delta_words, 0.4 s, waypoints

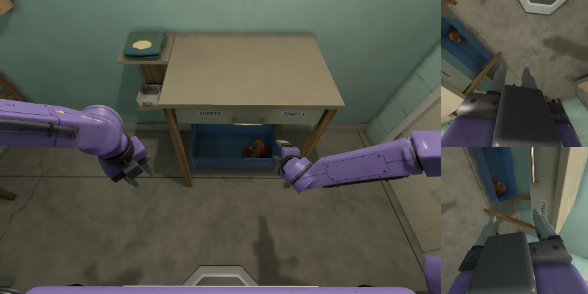R 210 631 410, 0 67 74, 0 -74 67, 76. L -209 506 260, 6 100 6, -77 8 -64, 36. Base. Head 0 55. Camera 1420, 0 82 57, 100 0 0

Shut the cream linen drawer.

R right 1 away 1 L right 0 B500500500
